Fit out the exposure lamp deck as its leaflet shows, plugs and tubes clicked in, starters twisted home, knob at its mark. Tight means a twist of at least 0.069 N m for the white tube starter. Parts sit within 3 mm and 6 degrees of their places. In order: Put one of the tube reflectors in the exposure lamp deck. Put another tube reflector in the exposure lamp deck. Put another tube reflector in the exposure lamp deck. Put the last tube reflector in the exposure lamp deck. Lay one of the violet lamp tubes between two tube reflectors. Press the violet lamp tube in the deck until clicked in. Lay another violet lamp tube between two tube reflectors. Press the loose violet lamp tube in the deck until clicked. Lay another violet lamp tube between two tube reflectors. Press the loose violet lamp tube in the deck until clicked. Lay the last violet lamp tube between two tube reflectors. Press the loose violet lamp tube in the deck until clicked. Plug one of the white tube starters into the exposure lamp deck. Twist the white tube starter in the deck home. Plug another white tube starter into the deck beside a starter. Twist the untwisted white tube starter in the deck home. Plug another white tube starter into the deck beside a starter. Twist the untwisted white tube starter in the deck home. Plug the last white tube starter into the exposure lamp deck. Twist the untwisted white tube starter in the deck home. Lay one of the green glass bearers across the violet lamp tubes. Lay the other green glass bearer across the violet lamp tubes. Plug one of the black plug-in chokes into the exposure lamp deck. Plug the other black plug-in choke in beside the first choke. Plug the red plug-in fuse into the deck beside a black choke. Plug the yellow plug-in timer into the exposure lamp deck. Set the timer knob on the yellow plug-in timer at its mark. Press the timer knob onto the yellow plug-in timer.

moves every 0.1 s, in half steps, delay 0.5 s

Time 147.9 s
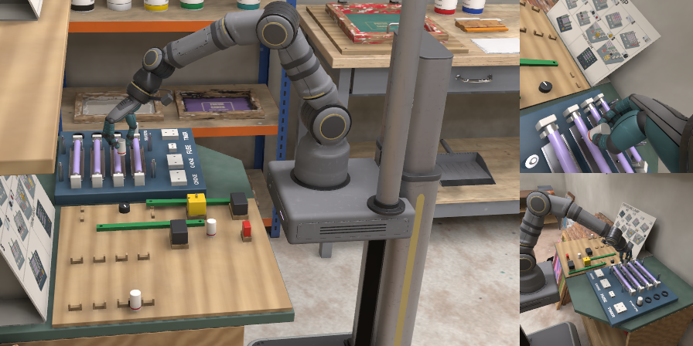C528 R428716696500600500412500452014t513525604i518551605m503551605e518638688

R476510620502490501500e456588577
R482522595e465580567
R486534569499496502500
R492542541499498502500
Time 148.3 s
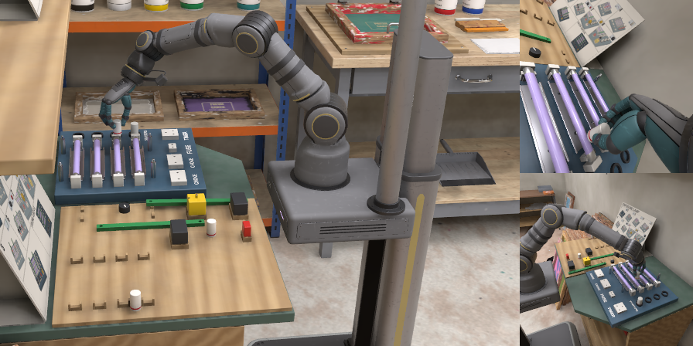C528 R422716723500600500417500444014t513525604i518551605m503551605e506649700

R496542520
R498530508
hold
hold
